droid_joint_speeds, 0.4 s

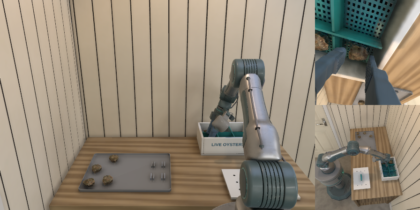R joints -16 51 74 21 59 -105, 646 261 92, -13 28 -95, -94 -34 2, 48. Torso joints 216. Base. Camera -646 42 755, 87 35 -35, 37 -93 -2

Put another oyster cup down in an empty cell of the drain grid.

[-0.10, -0.29, 0.14, -0.06, 0.09, 0.02, 0.47, 0.000, 0.000, 0.000, 0.000]
